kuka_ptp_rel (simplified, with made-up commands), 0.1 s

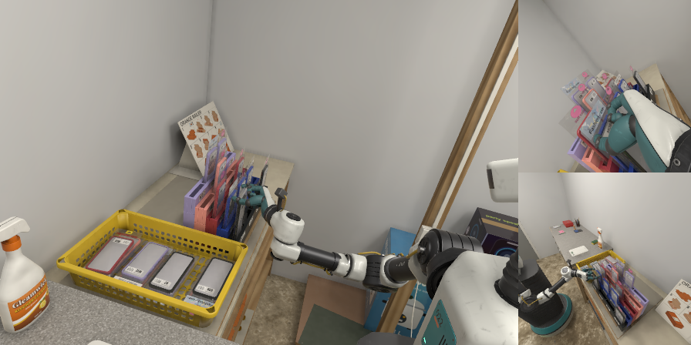R joints 4 40 104 -37 -57 152, 525 -515 1077, 97 -16 -16, -14 -98 13, 40, tips 14 19 123, 21 42 63, 4 104 126, -10 38 59, -21 38 54. Torso joints 341. Base. Camera 368 437 1650, 9 -89 -45, -98 -17 13

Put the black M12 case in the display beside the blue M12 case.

PTP_REL {A1 -0.22, A2 -0.15, A3 -0.30, A4 -0.42, A5 0.31, A6 0.44}
GRIP(24.9)
